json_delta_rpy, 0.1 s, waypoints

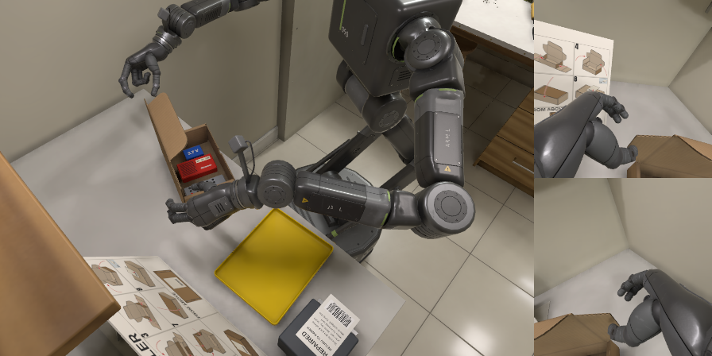R 633 -104 1016, 23 79 -57, 96 -28 0, 47, tips 15 16 124, 24 78 125, 6 78 125, -10 40 66, -22 39 60. L 593 263 1017, 39 -72 -57, -88 -47 0, 46, tips 15 -16 124, 24 -78 125, 6 -78 125, -10 -40 66, -21 -39 60. Base. Camera 572 712 1664, -20 -55 -81, -94 33 1

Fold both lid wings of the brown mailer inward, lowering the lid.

{"right": {"position": {"x": -2.3, "y": 26.5, "z": -19.5}, "rotation": {"roll": -0.2, "pitch": -0.1, "yaw": 0.0}, "grip": 0.34, "thumb": {"thumb_x": -0.7, "thumb_y": 7.7, "thumb_z": 0.0}, "index": {"index_x": 0.0, "index_y": -8.5, "index_z": 0.0}, "middle": {"middle_x": 0.0, "middle_y": -7.3, "middle_z": 0.0}, "ring": {"ring_x": -0.1, "ring_y": 0.0, "ring_z": -0.3}, "little": {"little_x": 0.3, "little_y": 0.0, "little_z": 0.1}}, "left": {"position": {"x": 3.7, "y": -27.5, "z": -19.3}, "rotation": {"roll": -0.1, "pitch": 0.0, "yaw": 0.0}, "grip": 0.33, "thumb": {"thumb_x": 0.1, "thumb_y": -7.6, "thumb_z": 0.1}, "index": {"index_x": 0.0, "index_y": 9.1, "index_z": 0.0}, "middle": {"middle_x": 0.0, "middle_y": 7.3, "middle_z": 0.0}, "ring": {"ring_x": 0.0, "ring_y": 0.0, "ring_z": 0.2}, "little": {"little_x": -0.1, "little_y": -0.2, "little_z": -0.5}}, "base": {"forward": 0.2, "left": 0.1, "turn_left": 0.0}}
